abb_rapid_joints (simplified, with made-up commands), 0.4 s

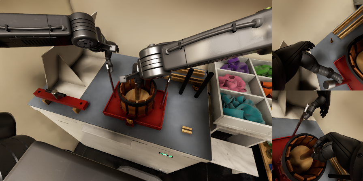R joints 121 5 -116 112 68 -49 91, 437 106 180, 1 3 -100, 87 50 2, 19, tips 13 21 104, 20 52 105, 6 53 105, -8 36 47, -18 35 43. L joints 125 64 -123 124 67 -63 68, 501 244 203, 1 0 -100, -100 -3 -1, 81, tips 41 25 91, 18 -104 94, 4 -105 96, -11 -105 92, -24 -101 75. Torso joints 733. Base. Head 17 52. Camera 127 16 546, 58 18 -79, 29 -96 -1
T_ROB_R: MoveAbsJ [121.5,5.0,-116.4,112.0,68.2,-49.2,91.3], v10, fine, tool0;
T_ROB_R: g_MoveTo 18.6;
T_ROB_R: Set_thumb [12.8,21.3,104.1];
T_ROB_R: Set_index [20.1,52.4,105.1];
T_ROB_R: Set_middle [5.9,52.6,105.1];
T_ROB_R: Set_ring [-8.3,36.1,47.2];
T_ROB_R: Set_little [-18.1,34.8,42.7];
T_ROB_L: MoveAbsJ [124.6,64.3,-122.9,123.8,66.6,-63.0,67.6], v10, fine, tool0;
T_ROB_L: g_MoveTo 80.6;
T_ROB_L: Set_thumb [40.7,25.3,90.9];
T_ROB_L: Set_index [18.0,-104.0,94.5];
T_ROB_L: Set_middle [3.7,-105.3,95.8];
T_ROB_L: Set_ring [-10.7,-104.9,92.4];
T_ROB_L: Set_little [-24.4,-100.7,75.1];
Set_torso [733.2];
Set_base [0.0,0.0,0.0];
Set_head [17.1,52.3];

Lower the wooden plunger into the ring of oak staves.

T_ROB_R: MoveAbsJ [122.0,4.7,-115.9,111.7,69.3,-49.5,90.7], v10, fine, tool0;
T_ROB_R: g_MoveTo 3.7;
T_ROB_R: Set_thumb [13.6,44.1,96.2];
T_ROB_R: Set_index [18.3,42.7,101.9];
T_ROB_R: Set_middle [4.7,39.1,98.4];
T_ROB_R: Set_ring [-8.5,35.5,46.7];
T_ROB_R: Set_little [-17.6,34.0,43.4];
T_ROB_L: MoveAbsJ [124.7,66.7,-123.2,123.4,68.2,-60.6,61.8], v30, fine, tool0;
T_ROB_L: Set_thumb [-5.0,41.3,77.3];
T_ROB_L: Set_index [17.9,-104.1,94.4];
T_ROB_L: Set_middle [3.7,-105.2,95.8];
T_ROB_L: Set_ring [-10.6,-105.3,92.1];
T_ROB_L: Set_little [-24.0,-100.8,75.0];
Set_base [-0.1,0.0,0.0];
Set_head [17.0,52.3];
